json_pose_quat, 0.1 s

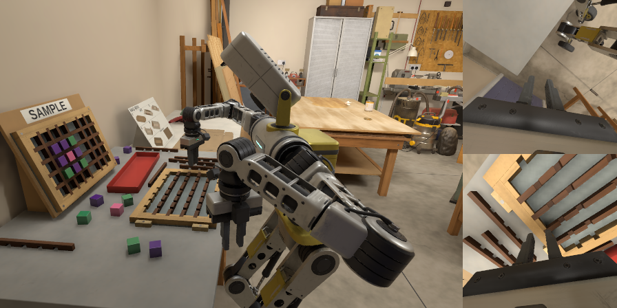R 316 -306 70, -1 -1 -100, 62 79 -1, 23. L 249 329 131, 0 -1 -100, -98 -22 0, 23. Base. Camera 349 851 536, -16 -92 -35, -99 16 3
{"right": {"position": [0.316, -0.306, 0.070], "rotation": [0.006, -0.325, -0.946, 0.005], "gripper": 0.023}, "left": {"position": [0.249, 0.329, 0.131], "rotation": [0.003, 0.781, -0.624, 0.001], "gripper": 0.023}, "base": [0.000, 0.000, 0.000]}

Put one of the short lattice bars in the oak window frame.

{"right": {"position": [0.310, -0.360, 0.065], "rotation": [0.002, -0.199, -0.980, 0.009]}}
